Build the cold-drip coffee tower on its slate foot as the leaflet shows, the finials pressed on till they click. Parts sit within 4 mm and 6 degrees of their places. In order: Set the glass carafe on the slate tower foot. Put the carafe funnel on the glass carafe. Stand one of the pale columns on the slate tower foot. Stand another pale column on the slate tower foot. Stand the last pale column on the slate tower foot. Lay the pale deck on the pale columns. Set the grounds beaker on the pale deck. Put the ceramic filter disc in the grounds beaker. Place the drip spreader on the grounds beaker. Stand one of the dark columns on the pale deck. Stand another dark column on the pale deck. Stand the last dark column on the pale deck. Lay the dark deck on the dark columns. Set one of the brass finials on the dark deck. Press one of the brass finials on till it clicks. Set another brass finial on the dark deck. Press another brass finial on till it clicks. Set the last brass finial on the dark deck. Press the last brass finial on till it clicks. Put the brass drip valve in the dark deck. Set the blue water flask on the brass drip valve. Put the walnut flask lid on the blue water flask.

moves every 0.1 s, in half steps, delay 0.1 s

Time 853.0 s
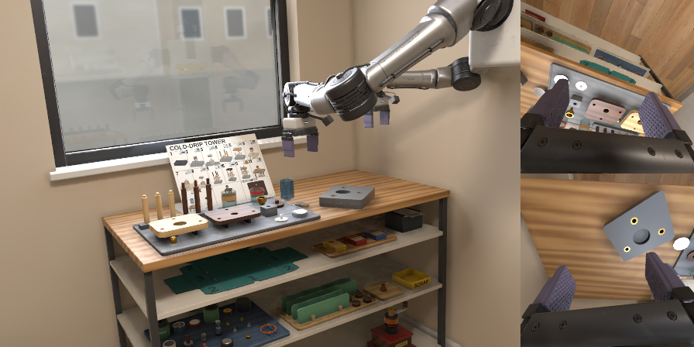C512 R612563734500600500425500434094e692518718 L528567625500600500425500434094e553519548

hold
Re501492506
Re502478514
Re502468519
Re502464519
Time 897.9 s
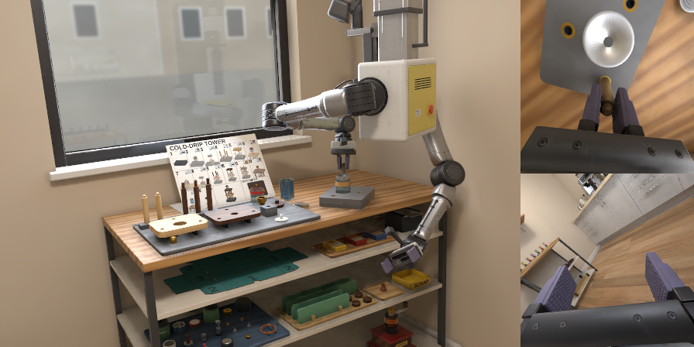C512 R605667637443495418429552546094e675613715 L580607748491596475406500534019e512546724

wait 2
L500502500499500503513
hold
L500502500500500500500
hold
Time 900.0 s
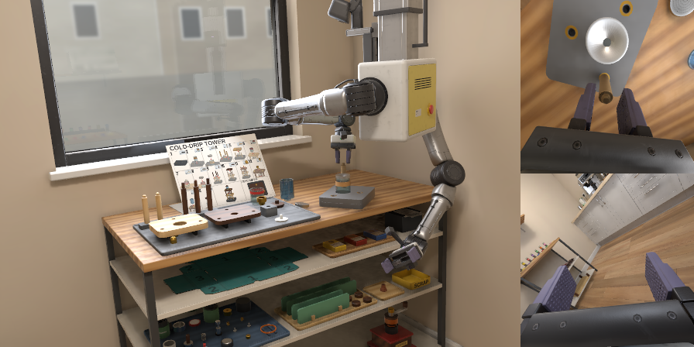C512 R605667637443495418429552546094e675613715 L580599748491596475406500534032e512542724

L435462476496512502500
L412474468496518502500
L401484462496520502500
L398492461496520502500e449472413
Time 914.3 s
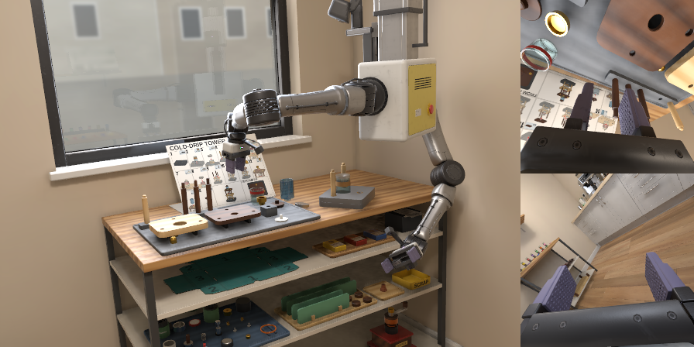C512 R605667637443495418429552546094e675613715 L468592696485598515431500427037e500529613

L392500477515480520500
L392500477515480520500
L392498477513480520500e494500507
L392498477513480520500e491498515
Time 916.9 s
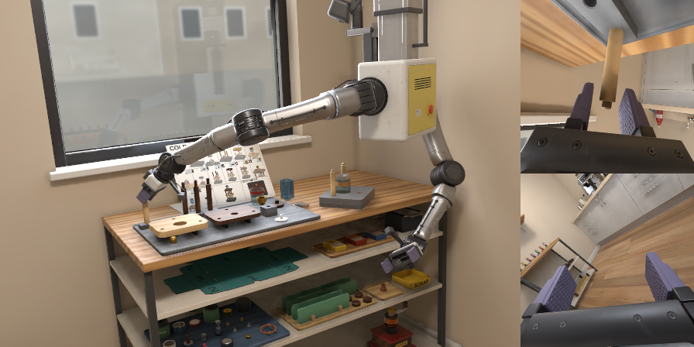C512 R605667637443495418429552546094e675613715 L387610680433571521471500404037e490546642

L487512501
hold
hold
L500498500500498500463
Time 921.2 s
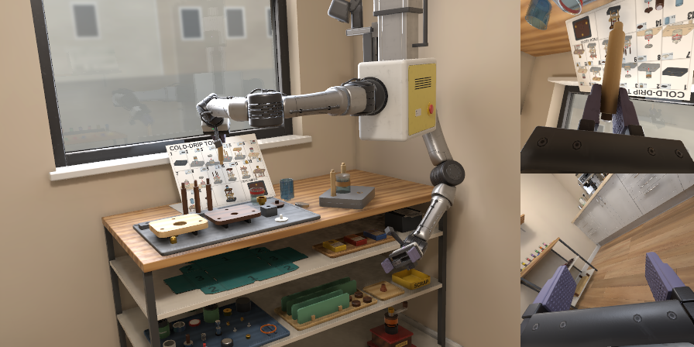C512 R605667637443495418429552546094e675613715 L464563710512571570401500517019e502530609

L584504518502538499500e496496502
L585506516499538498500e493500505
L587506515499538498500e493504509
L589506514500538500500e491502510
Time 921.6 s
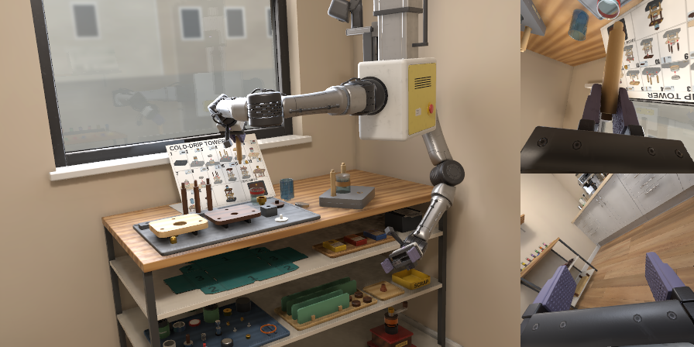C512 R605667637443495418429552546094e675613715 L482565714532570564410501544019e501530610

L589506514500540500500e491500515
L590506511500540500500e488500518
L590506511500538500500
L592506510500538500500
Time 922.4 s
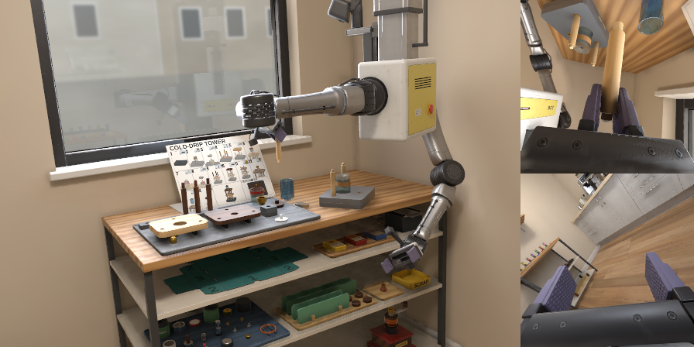C512 R605667637443495418429552546094e675613715 L519567718560571538446500584019e496531619

L588504508500536500500e478494549
L580504504500532500500
L571504504500528500500
L563504503500524500500
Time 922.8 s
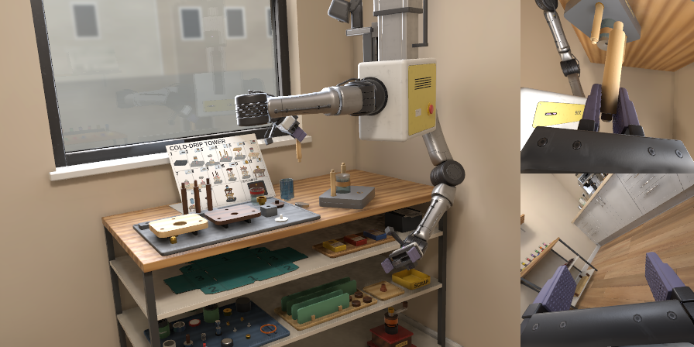C512 R605667637443495418429552546094e675613715 L539568720568570521471500596019e492531630

L563504503500524500500
L570506505500526500500
L580510504500532500500e484502585
L592516506500536500500
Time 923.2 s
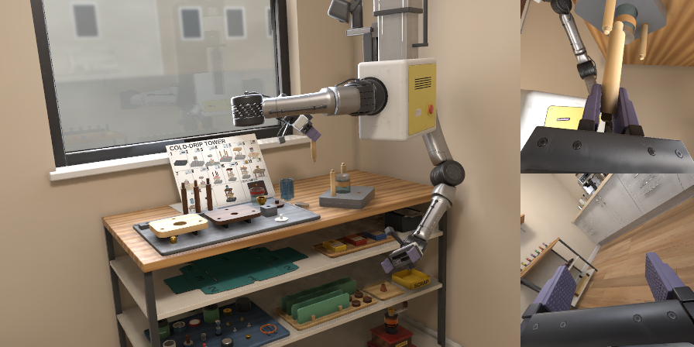C512 R605667637443495418429552546094e675613715 L553569721571570508489500599019e488533642

L595520507500538500500
L596526506501538497500
L594538505502536499500
L591550504500536500500e521530630
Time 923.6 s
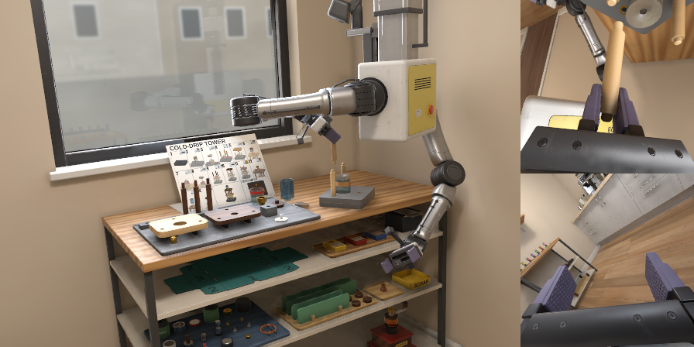C512 R605667637443495418429552546094e675613715 L574574722570570487518500598019e487536667

L582562504500532500500
L568574506500526500500
L546576502500518500500
L527568501500510500500
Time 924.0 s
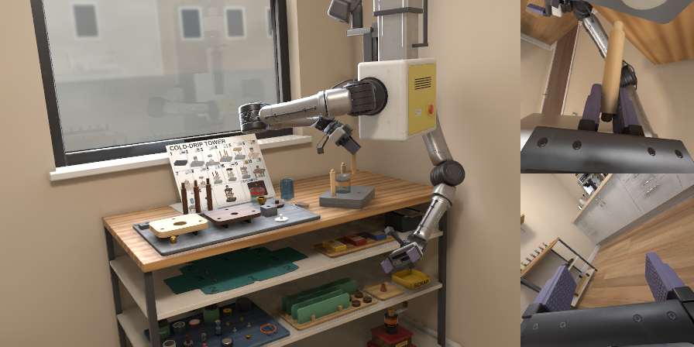C512 R605667637443495418429552546094e675613715 L592587723565570471541500591019e493545693

L509550500
L502532499
L500514500501500502500
L500504500
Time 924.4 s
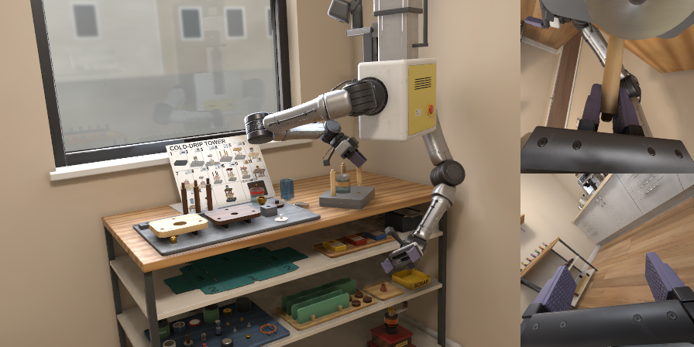C512 R605667637443495418429552546094e675613715 L595599723564570468545500589019e496554696

hold
hold
L500506500
L500514500
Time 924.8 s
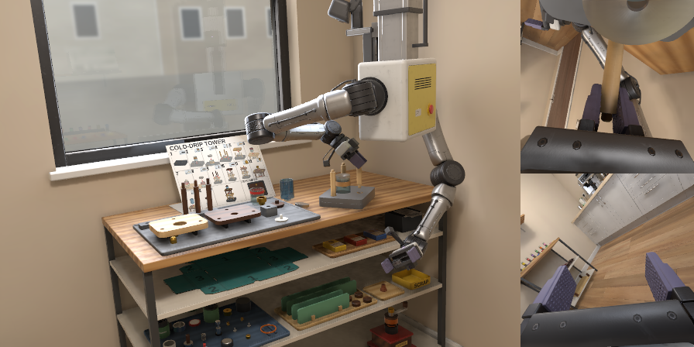C512 R605667637443495418429552546094e675613715 L595599723563570468545500589019e497554697

L501520497e503506501
L501524497501500502500
L500526500
L500522500
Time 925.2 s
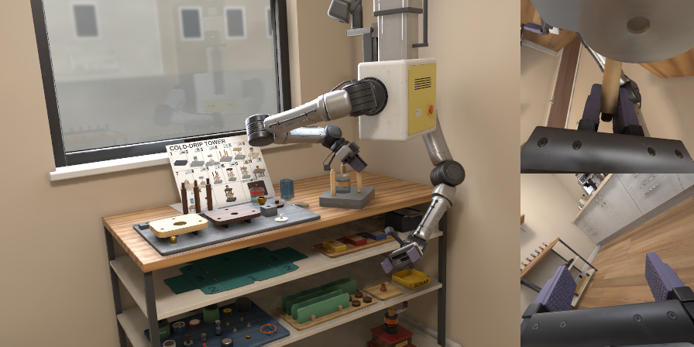C512 R605667637443495418429552546094e675613715 L596604723563571468545500589019e497556697

L500518500
L500514500
L500508500
hold
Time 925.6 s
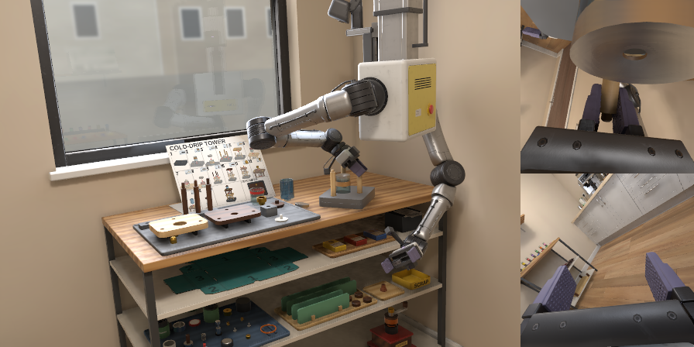C512 R605667637443495418429552546094e675613715 L596608723563571468545500589019e498558696

hold
L500500500500500500512
hold
hold
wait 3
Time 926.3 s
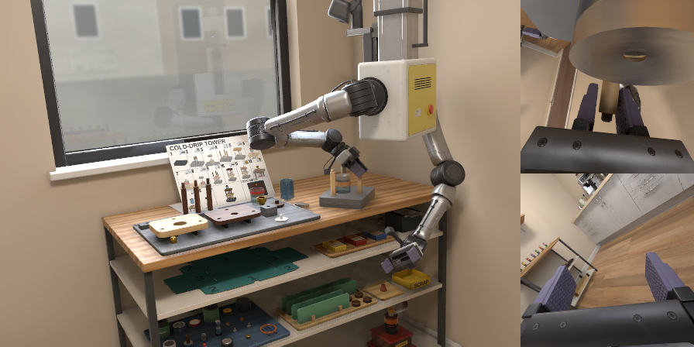C512 R605667637443495418429552546094e675613715 L596608723563571468545500589031e498558696

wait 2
L500490500
L500476500
L498456501
L495442498500500500540
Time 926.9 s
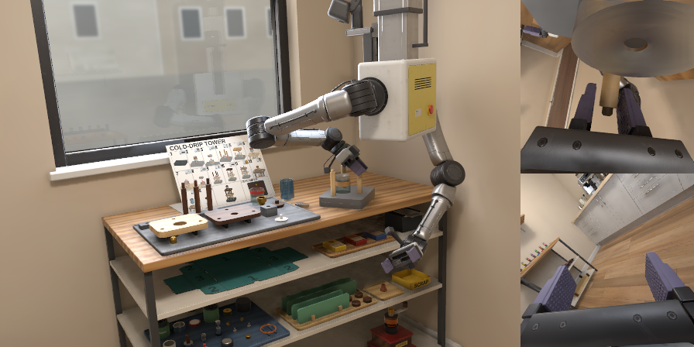C512 R605667637443495418429552546094e675613715 L596605723563571468545500589031e497557697

L477444497502498504540e480452485
L456454493503494507540e473446464
L428472485505490511540e465450428
L410488482506488513540e466458406
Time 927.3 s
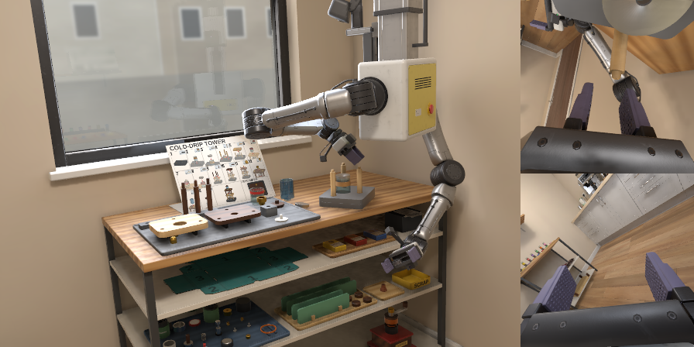C512 R605667637443495418429552546094e675613715 L589593722561574472542500591047e492545688

L414498483506490513532e475466411
L427504488505492511500e484474427
L441508490504492509500
L446508491502492510500
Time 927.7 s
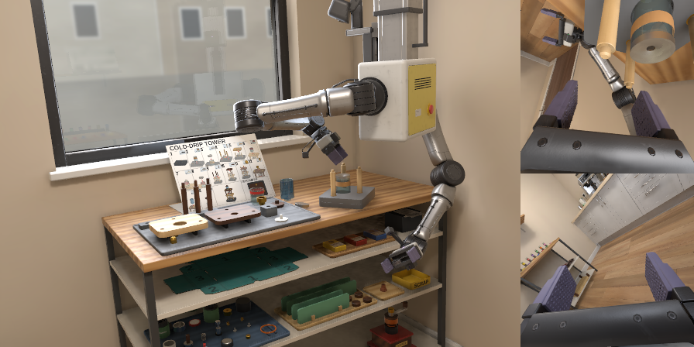C512 R605667637443495418429552546094e675613715 L571593718556580479535499594082e487539671

L438508488503492512500
L424510485504490514500
L407512481505488515500
L396516477506486519500e506476413
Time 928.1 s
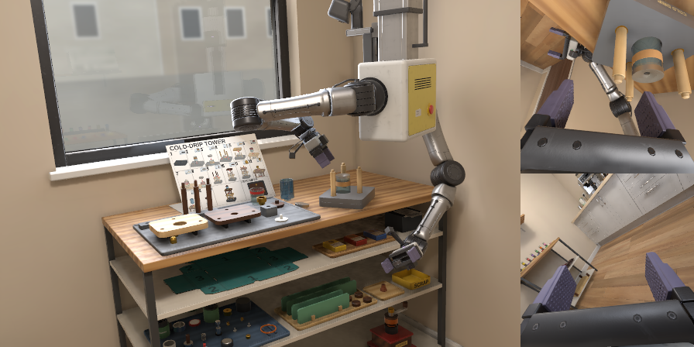C512 R605667637443495418429552546094e675613715 L559594716551585484530500596083e487537660

Re497498499 L390516473505486522500
L390514473503486523500
L390516471502484521500
L389518470502484521500
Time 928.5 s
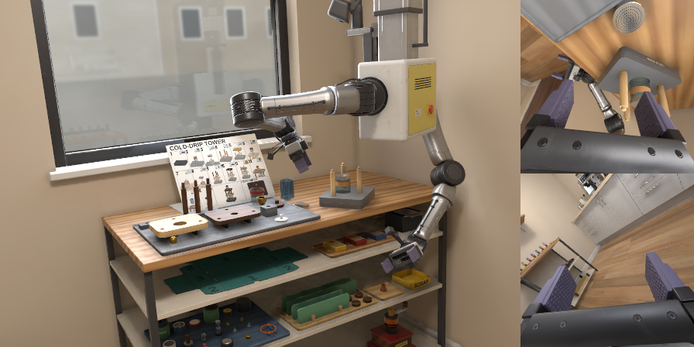C512 R605666637443495418429552546094e675613715 L535597711539592492519500598083e489532641

L391516469503484523500
L391516469501484523500
L390516467501484523500
L391514464501482523500
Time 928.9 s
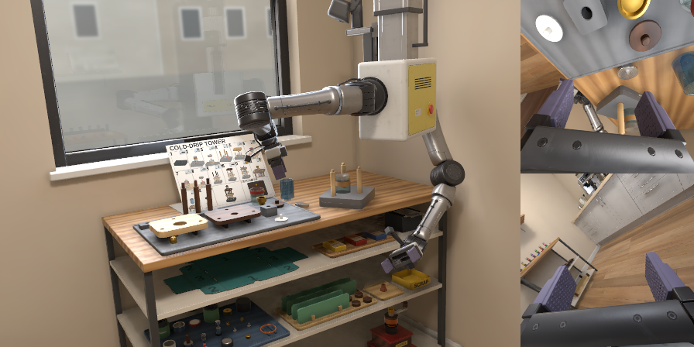C512 R605667637443495418429552546094e675613715 L508602703523597498506500600083e494532624

L392514462500482524500
L392516462498482525500e512498473
L392516462498482525500e509496481
L393516459499482527500e508496483
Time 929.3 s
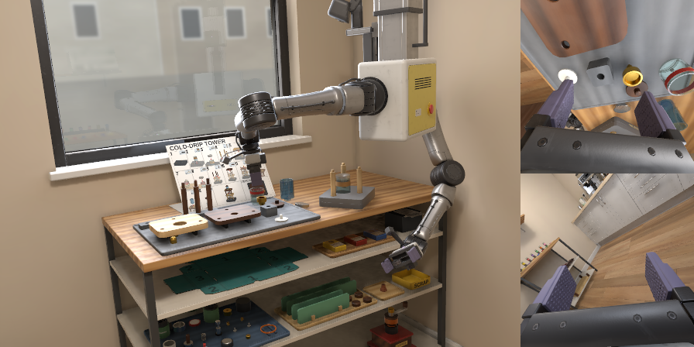C512 R605667637443495418429552546094e675613715 L488604695508600500494501600083e496532619

L394516456496482526500
L393516455496482526500
L395514454496482526500
L396516451494482527500
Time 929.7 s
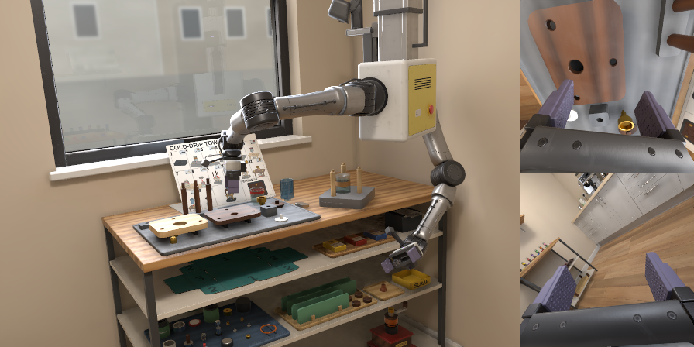C512 R605667637443495418429552546094e675613715 L465608685490599497480501598083e498532616

L396516451492482527500
L398516450491482525500
L400516450491480525500e491504519
L404514450491482525500e486504528
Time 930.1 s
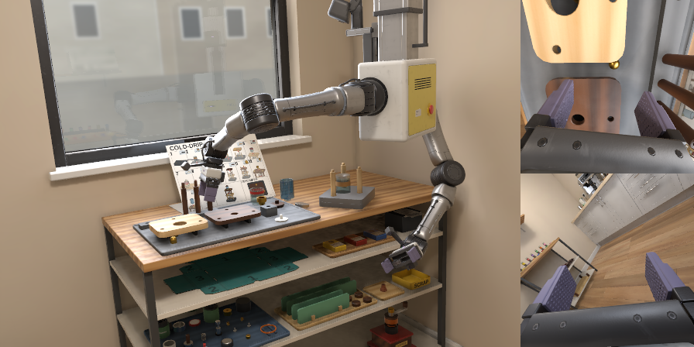C512 R605667637443495418429552546094e675613715 L442611674472595489467501594083e497534617

L420510456492484521500
L437510466492488517500
L453510477495490513500
L466506482496492511500
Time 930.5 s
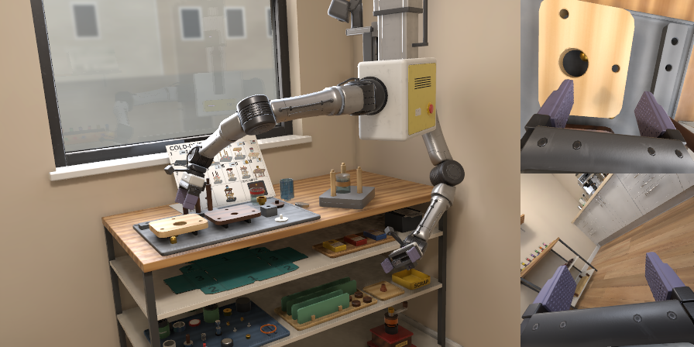C512 R605667637443495418429552546094e675613715 L423614663459589478455501589083e495536623

L481504491
hold
hold
hold
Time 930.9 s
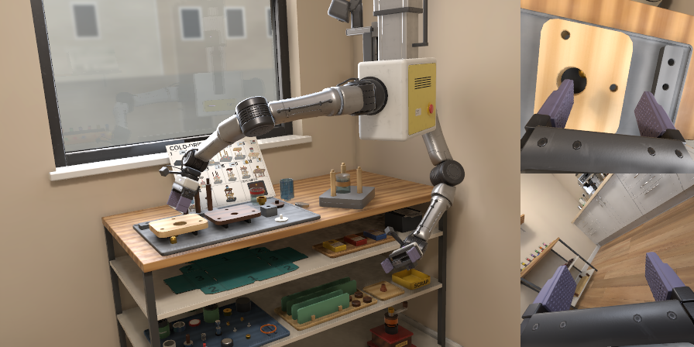C512 R605667637443495418429552546094e675613715 L420615661457587476452500588083e494536624

hold
L495506498
L491516495
L485530491
L480538489499500503500
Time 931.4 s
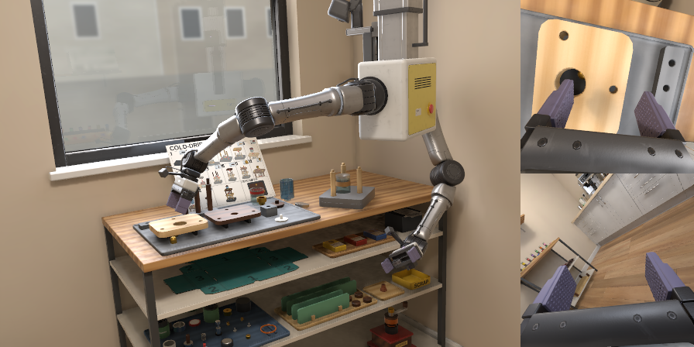C512 R605667637443495418429552546094e675613715 L419616661457587476452500588083e494537625

L481534491
L488522492
L494510496
hold
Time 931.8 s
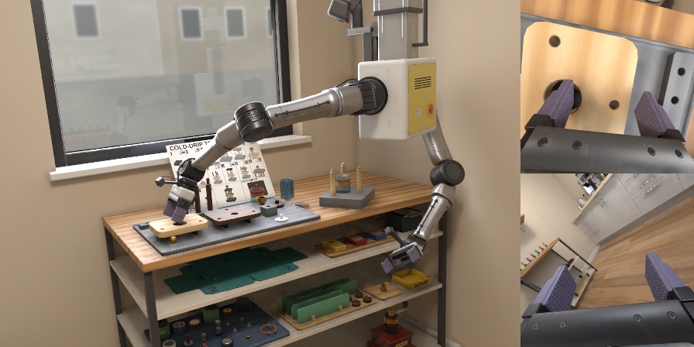C512 R605667637443495418429552546094e675613715 L415623659456586476452500588083e493541629

hold
L500500500500500500460
L500500500500500500460
L500500500500500500460
hold
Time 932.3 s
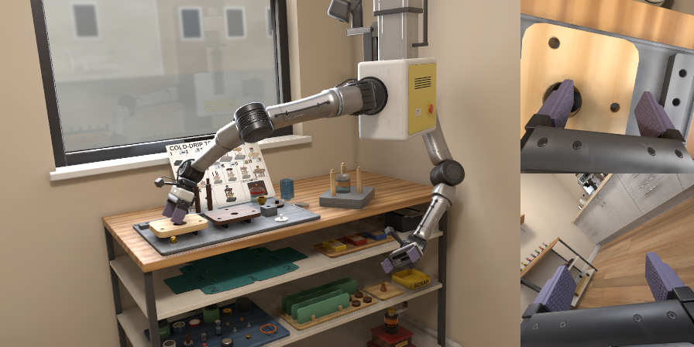C512 R605667637443495418429552546094e675613715 L415623658456586476452500588083e493541629

L500500500500500500460
L500500500500500500460
L500500500500500500490
L500502500500500500490
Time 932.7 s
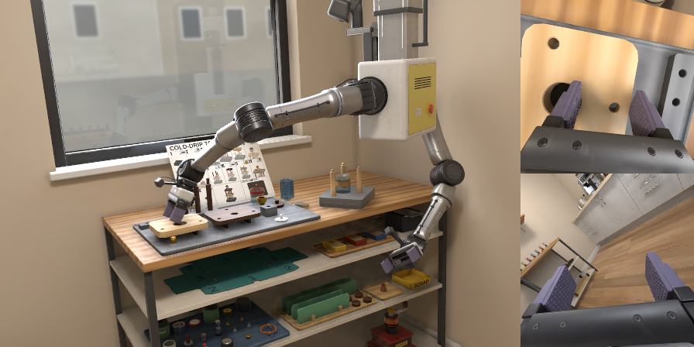C512 R605667637443495418429552546094e675613715 L415623658456586476452501588065e493541630

L500500500502500499490
hold
hold
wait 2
L500490500
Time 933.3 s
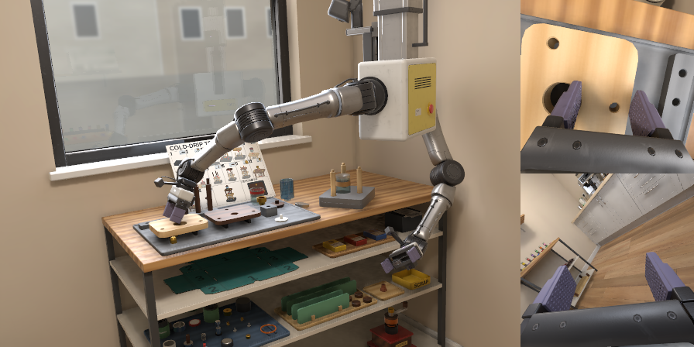C512 R605667637443495418429552546094e675613715 L415623658456587476452500588065e493541630

L500476500
L501450502
L502428506498504501500e505466476
L510408513498508501500e510456467
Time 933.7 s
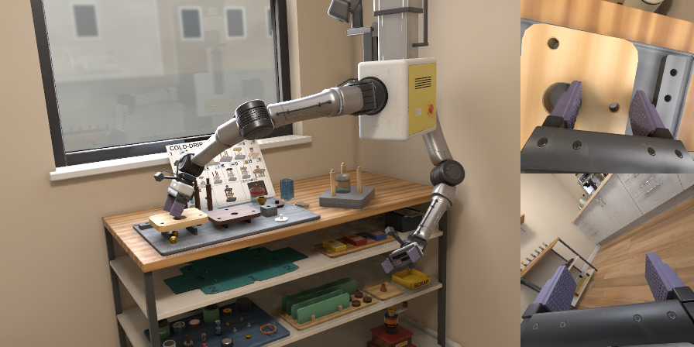C512 R605667637443495418429552546094e675613715 L415616659456587476453500588065e493539627

L518400523500512500500
L531404537500522500500
L544416551500530500500
L553432562500534500500
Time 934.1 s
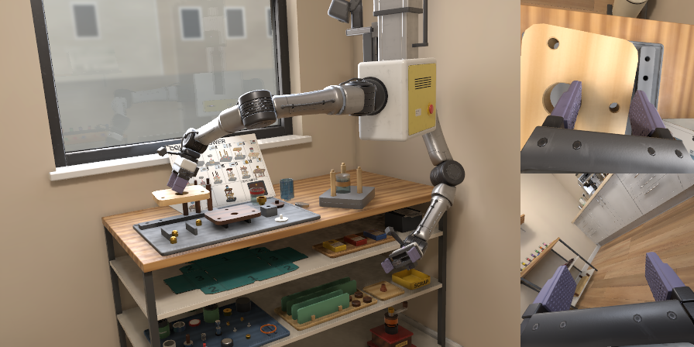C512 R605667637443495418429552546094e675613715 L422594667452586484467500595065e497529617

L557452567499538498500
L558468569499540498500
L560480568500538500500e502490499
L556490563500536500500
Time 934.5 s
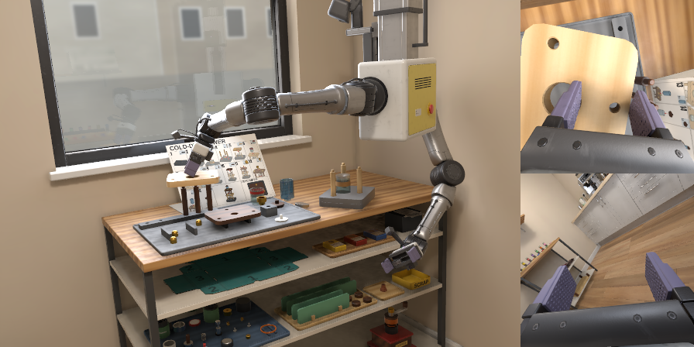C512 R605667637443495418429552546094e675613715 L433586679450586496492500600065e499528614

L551496557500534500500
L543498549499528498500
L538500542499524498500
L541500545500526500500
